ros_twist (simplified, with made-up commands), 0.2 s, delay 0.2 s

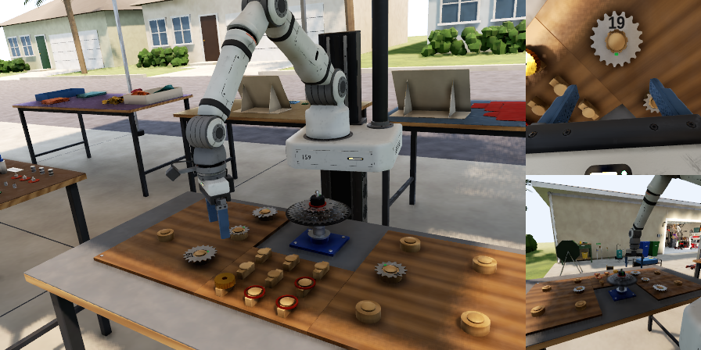R 639 -113 86, 0 1 -100, -72 -69 -1, 96. Base. Camera 1446 383 514, -86 -40 -32, -39 92 -9

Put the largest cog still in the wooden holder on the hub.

twist: {linear: {x: 0.036, y: -0.049, z: -0.066}, angular: {x: 0.00, y: 0.02, z: -0.04}}
gripper: {position: 0.096}
cmd_vel: {linear: {x: 0.000, y: 0.000}, angular: {z: 0.00}}
